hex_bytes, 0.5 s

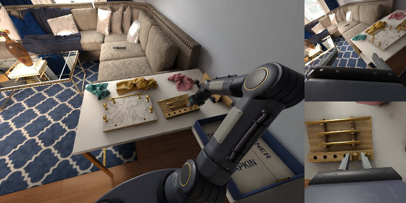R 266 606 527, -11 95 30, 94 0 34, 34. L -551 299 158, 12 42 90, 88 38 -29, 110. Base. Head -19 47. Camera 669, 0 74 68, 100 0 0

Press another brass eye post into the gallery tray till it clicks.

7F97FC80B800800800FF2800800800800800800000800800800800800
